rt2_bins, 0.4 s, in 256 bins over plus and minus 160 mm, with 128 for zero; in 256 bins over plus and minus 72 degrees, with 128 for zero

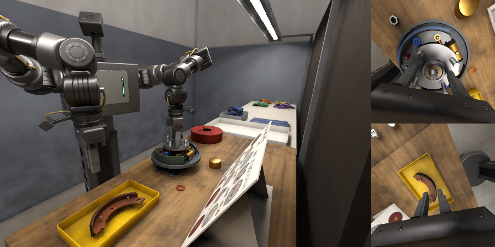R 550 -225 172, 0 0 -100, -100 5 0, 22. L 468 155 124, 1 0 -100, 86 -51 1, 74. Base. Camera 1039 -355 425, -68 68 -27, 70 71 2

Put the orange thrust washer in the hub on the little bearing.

0 128 128 128 128 128 128 204 128 128 148 128 128 128 84 128 128 128
